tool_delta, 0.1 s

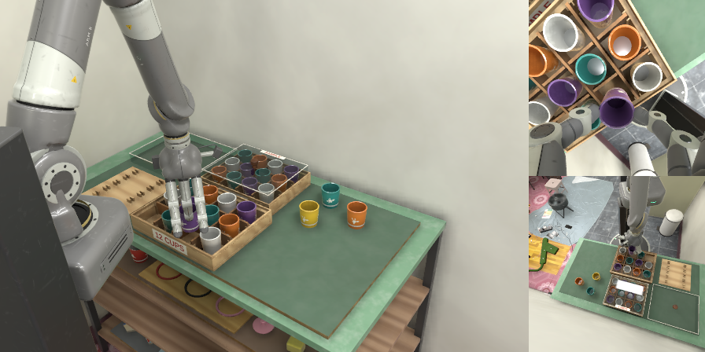R -227 699 1010, 0 100 -2, 21 -2 -98, 47, tips 0 -37 176, 30 126 156, 0 34 178, -30 125 157. Base. Camera 835, -2 52 85, 100 5 0

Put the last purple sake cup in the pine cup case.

R500500505501500500485t500506499i500500500m500490498r500503497 B500500500
